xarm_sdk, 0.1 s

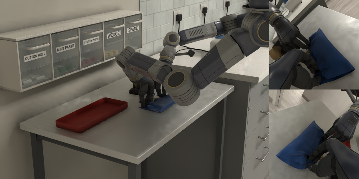R 507 -35 875, 1 0 -100, -2 100 0, 4, tips 15 36 125, 24 54 126, 6 56 126, -10 40 67, -21 39 60. L 525 99 875, 2 0 -100, 9 100 0, 14, tips 15 -29 125, 24 -58 125, 6 -57 125, -10 -40 66, -22 -39 60. Base. Camera -151 1496 1443, 44 -84 -31, -89 -46 -1
right.set_servo_cartesian([506.9, -35.0, 875.0, -179.9, 0.6, -178.6])
right.set_gripper_position(34)
right.move_thumb(14.7, 36.5, 124.6)
right.move_index(23.5, 54.2, 125.7)
right.move_middle(6.2, 56.3, 125.6)
right.move_ring(-9.8, 40.2, 66.5)
right.move_little(-21.3, 39.3, 60.0)
left.set_servo_cartesian([525.2, 99.4, 875.0, -180.0, 1.4, 174.8])
left.set_gripper_position(121)
left.move_thumb(15.2, -29.1, 124.6)
left.move_index(23.6, -58.3, 125.2)
left.move_middle(6.5, -57.2, 125.2)
left.move_ring(-9.7, -40.2, 66.0)
left.move_little(-21.6, -39.0, 59.6)
base.move(0.0, 0.0, 0.0)

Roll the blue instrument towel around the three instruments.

right.set_servo_cartesian([506.3, -33.3, 870.4, -179.9, 0.8, -178.5])
right.set_gripper_position(0)
right.move_thumb(14.7, 41.5, 124.6)
right.move_index(23.5, 48.2, 125.7)
right.move_middle(6.2, 50.3, 125.6)
right.move_ring(-9.9, 40.6, 65.9)
right.move_little(-21.1, 39.3, 60.1)
left.set_servo_cartesian([524.7, 96.9, 871.3, -179.4, 1.8, 174.8])
left.set_gripper_position(35)
left.move_thumb(15.1, -34.5, 124.5)
left.move_index(23.6, -54.3, 125.2)
left.move_middle(6.5, -52.2, 125.2)
left.move_little(-21.4, -38.9, 59.3)
base.move(-0.1, 0.2, 0.0)
